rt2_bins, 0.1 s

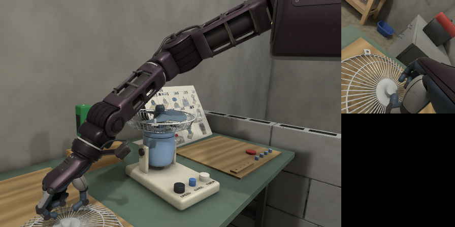R 445 171 73, 0 0 -100, 36 93 -1, 15, tips 14 20 90, 14 59 91, 5 37 63, -9 34 56, -18 33 50. Base. Camera 92 446 363, 43 -88 -20, -89 -45 4

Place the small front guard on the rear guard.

0 127 128 126 128 128 128 208 128 128 128 128 128 128 128 128 128 128 128 128 128 128 128 128 128 128
